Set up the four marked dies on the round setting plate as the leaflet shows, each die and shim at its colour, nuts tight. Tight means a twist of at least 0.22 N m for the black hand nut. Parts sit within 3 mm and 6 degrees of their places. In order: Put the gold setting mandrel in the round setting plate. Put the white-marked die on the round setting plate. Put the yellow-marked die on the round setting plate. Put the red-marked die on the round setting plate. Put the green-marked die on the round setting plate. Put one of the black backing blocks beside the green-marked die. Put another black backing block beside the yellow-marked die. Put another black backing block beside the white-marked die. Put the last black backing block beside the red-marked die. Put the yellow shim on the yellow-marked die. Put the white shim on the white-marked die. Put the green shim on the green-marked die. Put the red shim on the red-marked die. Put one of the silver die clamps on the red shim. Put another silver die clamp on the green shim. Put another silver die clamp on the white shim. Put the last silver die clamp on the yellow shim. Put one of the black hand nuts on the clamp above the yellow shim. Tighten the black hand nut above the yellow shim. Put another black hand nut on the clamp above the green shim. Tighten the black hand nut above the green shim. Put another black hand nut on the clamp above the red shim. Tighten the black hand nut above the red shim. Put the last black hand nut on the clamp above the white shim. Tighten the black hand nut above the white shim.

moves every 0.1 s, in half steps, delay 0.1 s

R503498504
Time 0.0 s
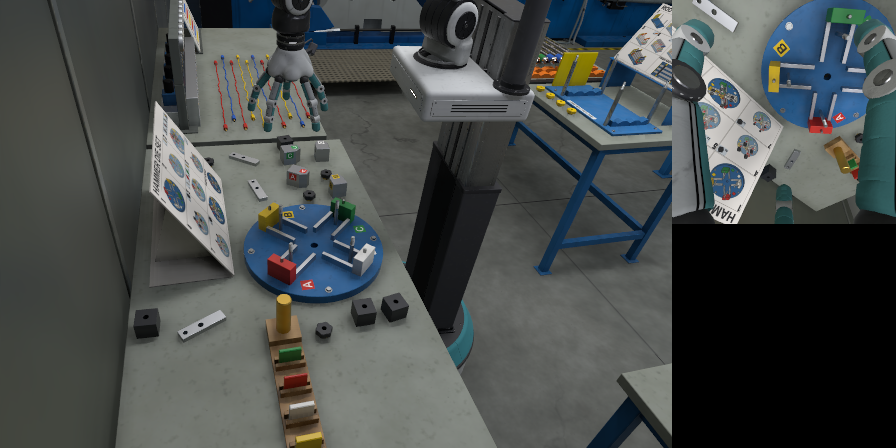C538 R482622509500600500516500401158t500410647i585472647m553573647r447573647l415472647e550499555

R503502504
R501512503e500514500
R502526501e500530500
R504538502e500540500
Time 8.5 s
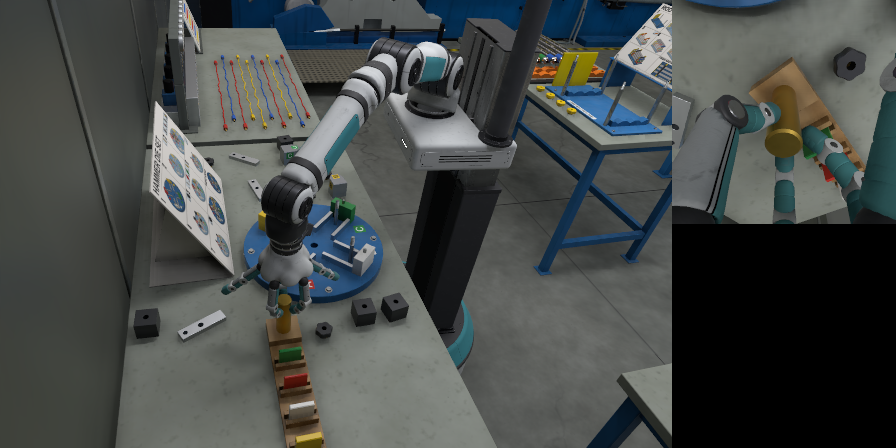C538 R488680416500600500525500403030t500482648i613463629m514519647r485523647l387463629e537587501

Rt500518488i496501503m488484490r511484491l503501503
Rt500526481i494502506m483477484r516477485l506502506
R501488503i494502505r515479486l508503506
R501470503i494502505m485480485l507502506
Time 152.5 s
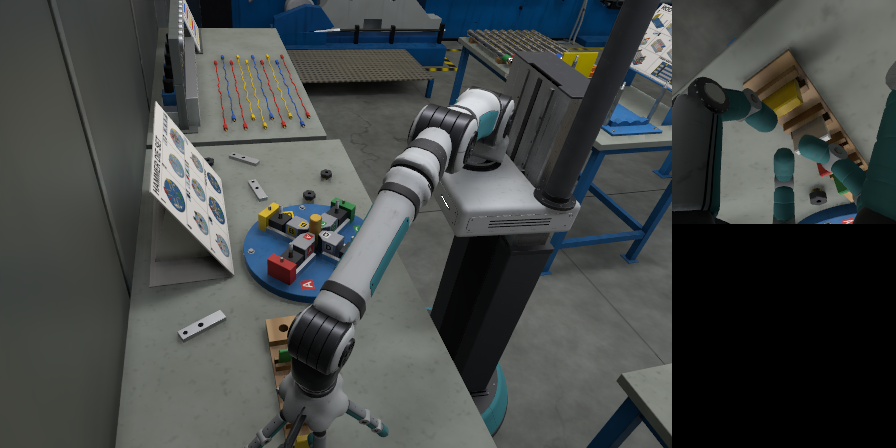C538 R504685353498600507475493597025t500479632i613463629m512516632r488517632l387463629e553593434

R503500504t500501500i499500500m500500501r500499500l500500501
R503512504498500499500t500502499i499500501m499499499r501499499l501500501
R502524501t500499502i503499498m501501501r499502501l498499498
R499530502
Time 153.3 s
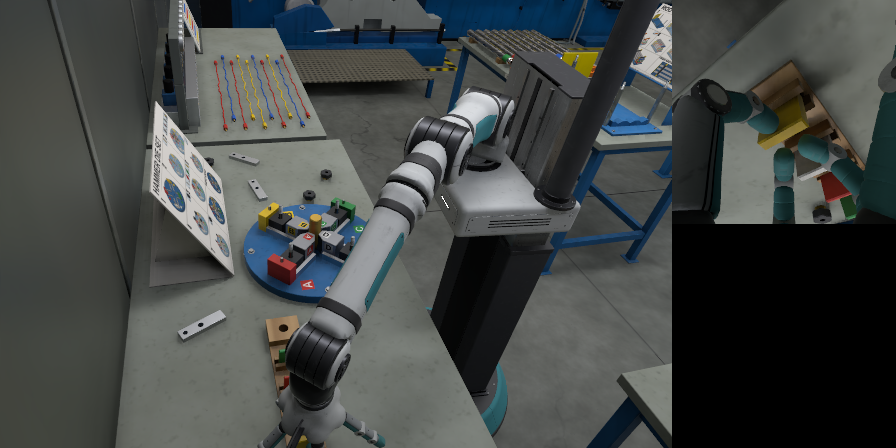C538 R503694352499600507475493597024t500479633i612463630m512516632r488516632l387463629e552598433

hold
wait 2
Rt500504500m498497500r502497500
R503498504t500505500m497496500r503496500
Rt500505500m497496500
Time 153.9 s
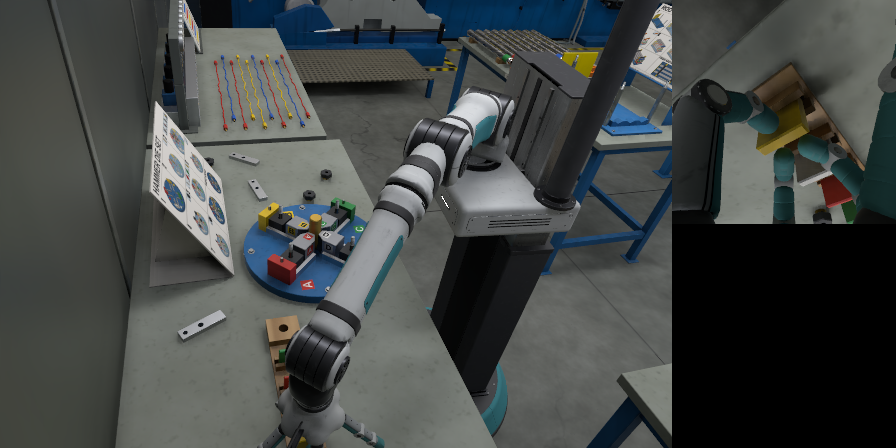C538 R503695352499600507475493597021t500482633i612463630m511515633r489515633l387463629e552598433

Rt500505500m497496500r503496500
Rt500505500m497496500r503496500
Rt500505500m497496500r503496500
Rt500501499m499499499r500499499
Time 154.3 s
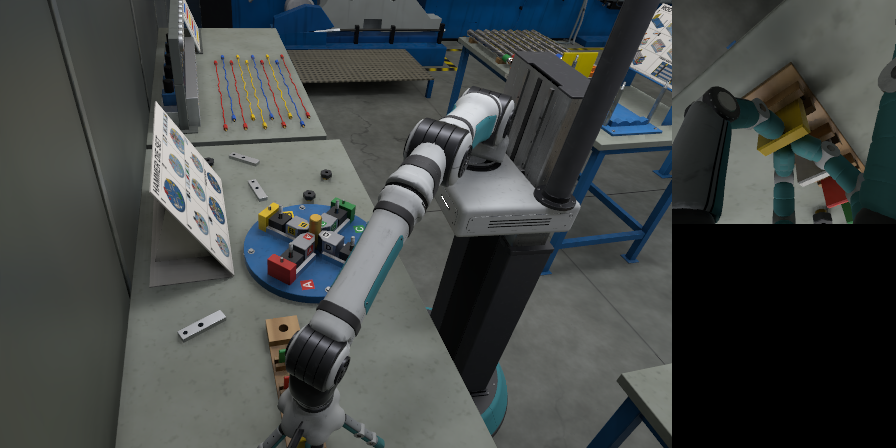C538 R504695352499600507475493597010t500487634i612463630m508511634r492511633l387463629e552598433

Rt500507493i499500501m496494494r503495494l502501501
Rt500513488i496501503m493490489r507490490l504502504
Rt500517484i493502506m491487486r509487487l506502505
R503484504t500517485i494502505l506502505
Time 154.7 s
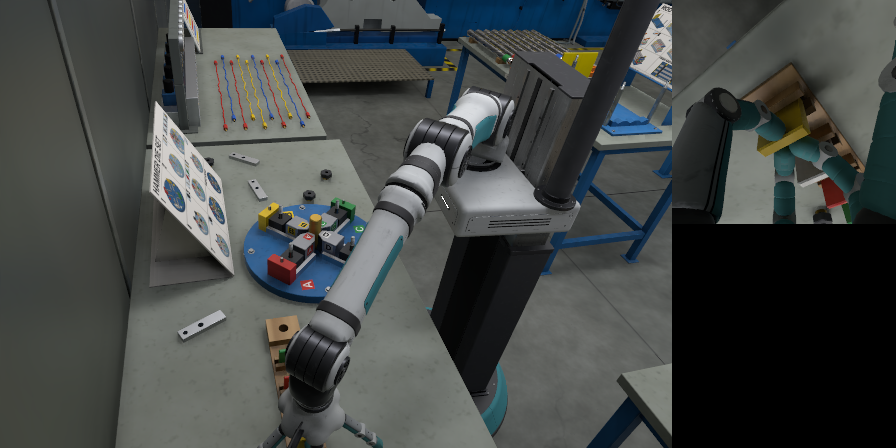C538 R504695352499600507475493597009t500488632i608465633m506511632r493511632l391464632e552598433

R503462504i494502505m492486487l506502505
R502436513i494502505l506502505
R504418530499496502500i494502504r507486488l506502504
R505422553499492502500l506502504
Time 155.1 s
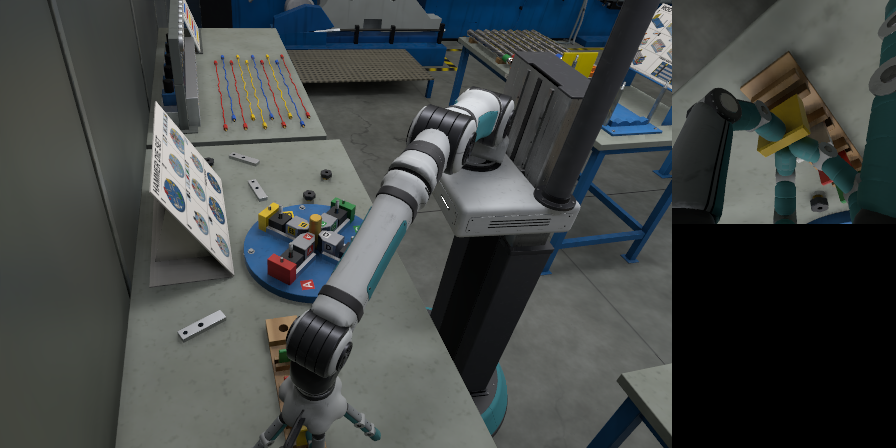C538 R504684355498600506474493596009t500488632i601467639m506511632r494511632l398467639e553587435

R507446579500488500500
R509470596501486498500i496502503m493485487l505502503
R512482604501484498500i495502503l505502503
R512486609500484500500
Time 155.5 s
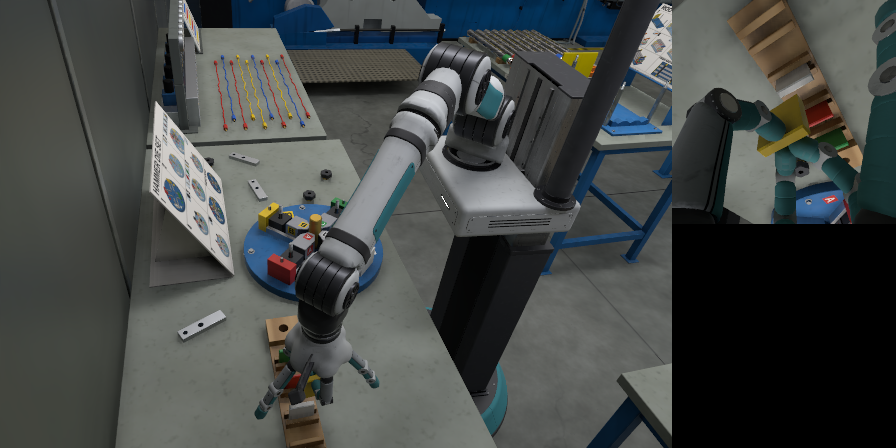C538 R505676374498600506464494593009t500488632i596469642m506511632r494511632l404469642e555565447

R511486610500484500500i499500501l504501502
R509486609500484500500i498501501
R509486609501484498500i499500500r506485488
R506488610501484498500i502499499l502501501
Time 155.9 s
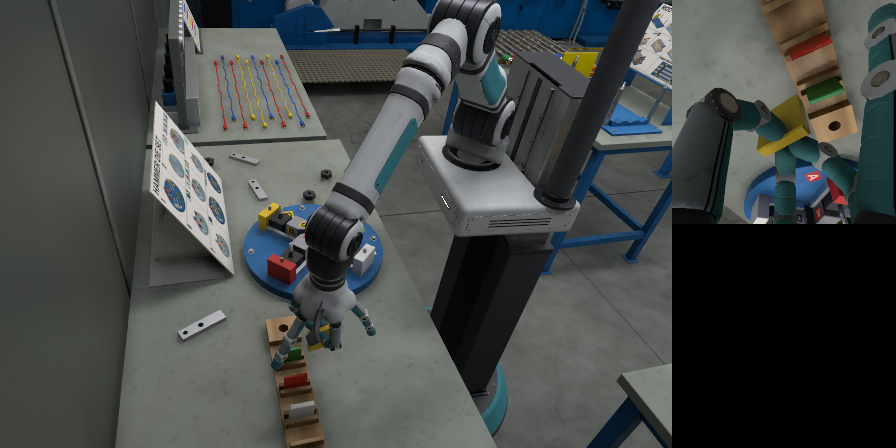C538 R506674398497600505453494588009t500488633i593470644m506511632r494511632l408470644e558550460

R502488610502484501500i500500499m494485487l502501501
R497488610502482501500
R493486610500482500500i500500499l502500501
R490486611500484500500i497501501m494484487
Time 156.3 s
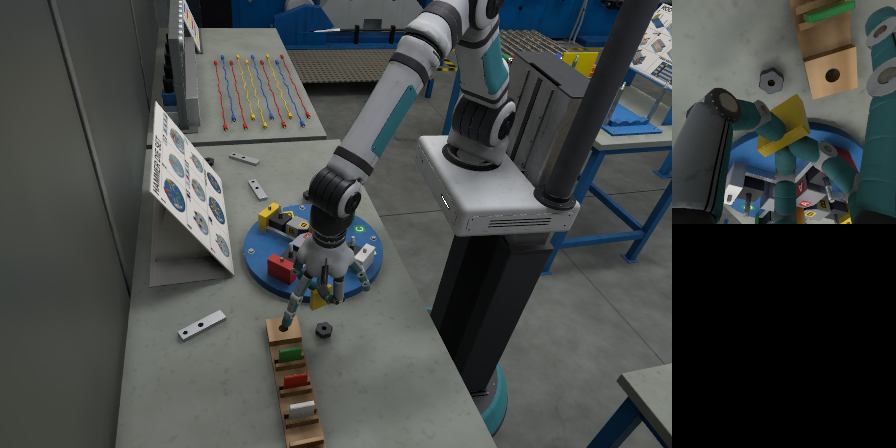C538 R505672421496600504442495581009t500488633i593470643m506511632r494511632l410471645e561541474

R488488610503484499500
R485488608503482499500
R479488607502482501500
R474488607502484501500
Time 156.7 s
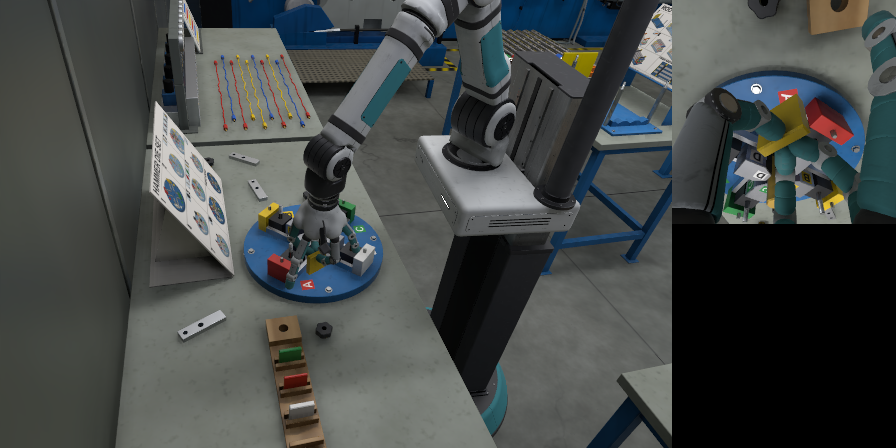C538 R501670445495600504432494573009t500488633i590471644m506511633r494511632l411471645e563536485

R472488606502484501500
R471488605502482501500
R468486605502482501500i499501501m495484487r505485488
R466486604502484501500
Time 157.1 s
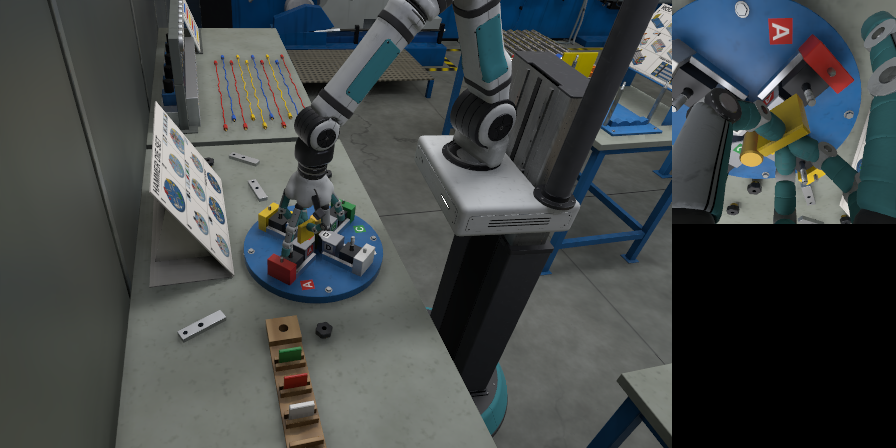C538 R494668467495600504423494563009t500488633i590471645m506511633r494511632l411471645e563534495

R464488604502484501500
R466496600502484501500
R469514590502486501500
R477532572502488501500
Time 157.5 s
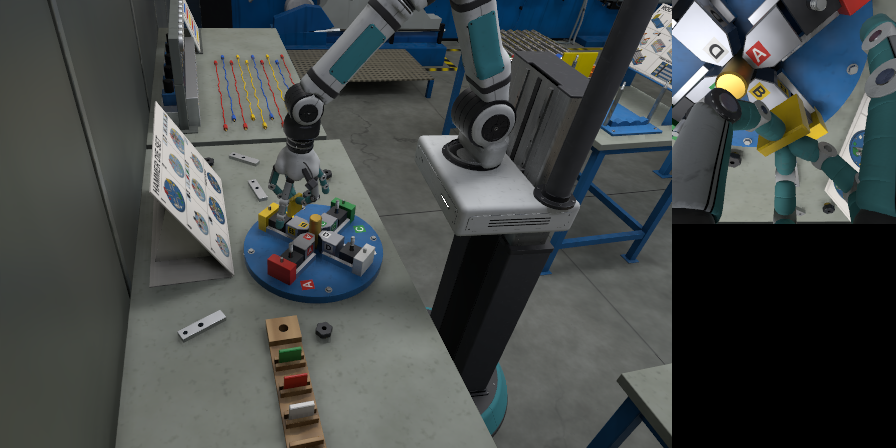C538 R486668488494600503416493553009t500488633i589471645m506511633r494511632l411471645e560534501

R488540539
R498534512r504485488
R502516501
R502502501500500500500
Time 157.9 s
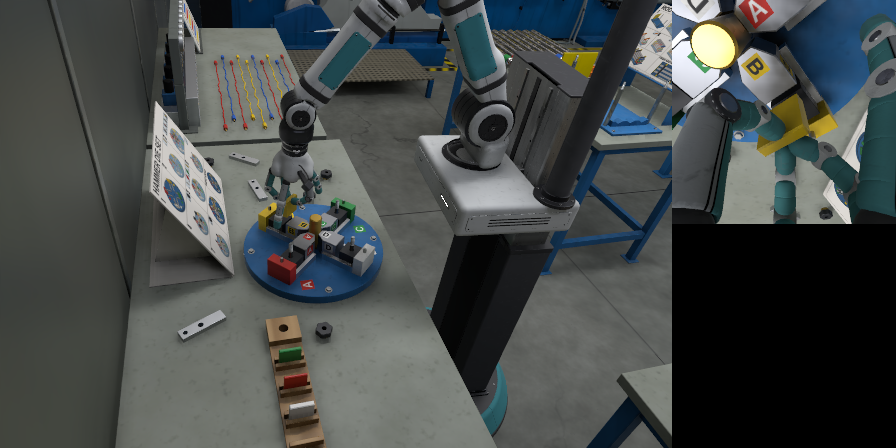C538 R484675493494600504414493551009t500488633i589471645m506511633r494511632l411471645e555536502

hold
Rt500518484m496483487r503485489
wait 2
R500502500
R497506501
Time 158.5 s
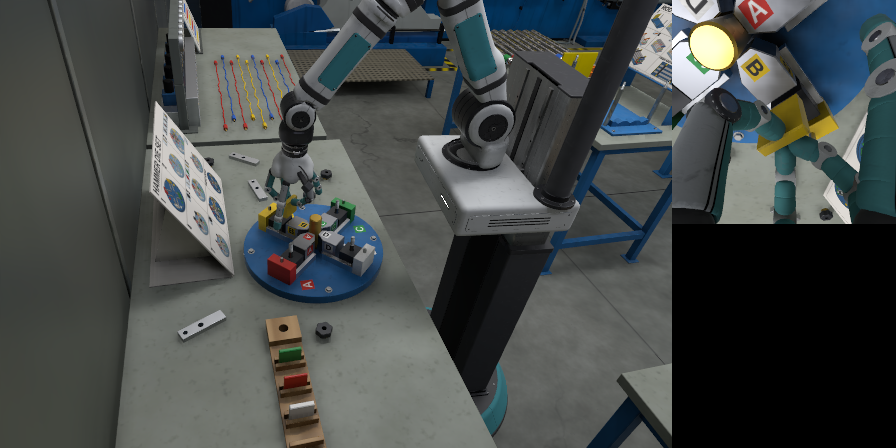C538 R484676493494600503414493551009t500488633i589471645m506510633r494511632l411471645e554537502

R497508501500498500500
R497508501
R500508500
R502508501
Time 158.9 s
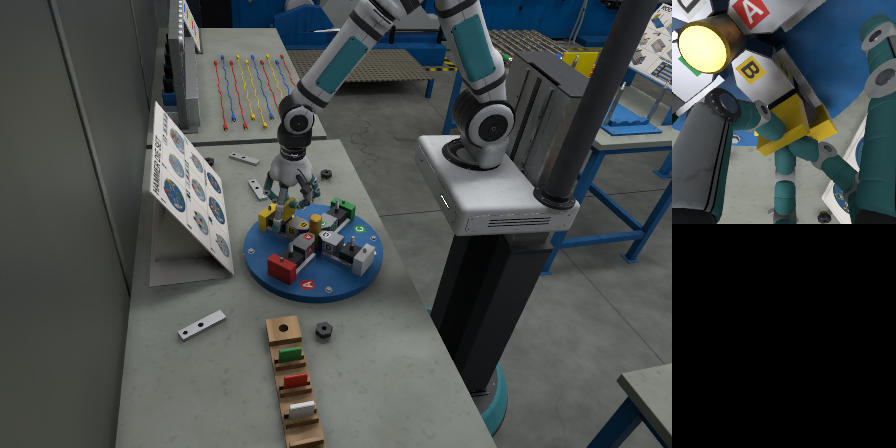C538 R483678493494600504414493550009t500488633i589471645m506510633r494511632l411471645e552538502

R504508502
R504506500m497483487r502484489
R504504500501500498500
R504506500
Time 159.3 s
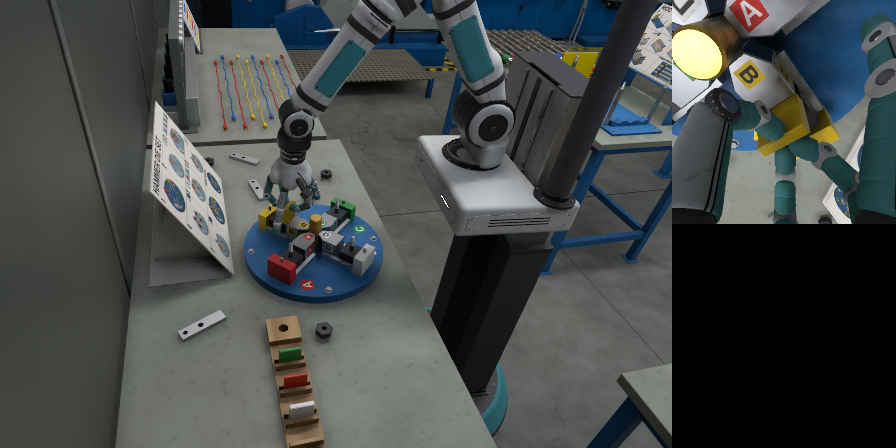C538 R484680493494600504414493550009t500488633i589471645m506510633r494510632l411471645e551539501

R502508501504500497500
R500510500505500496500
R500508500503500495500
R500508500501500494500
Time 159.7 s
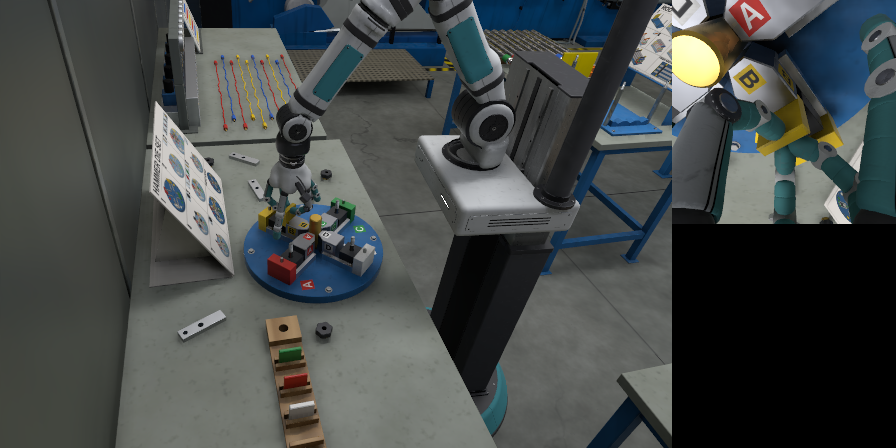C538 R484682493497600506414494550008t500488633i589471645m506510633r494510632l411471645e548540500

R502510501499500493500
R500510500498500492500m498483487r501485489
R499510502499500490500
R499510502500500491500
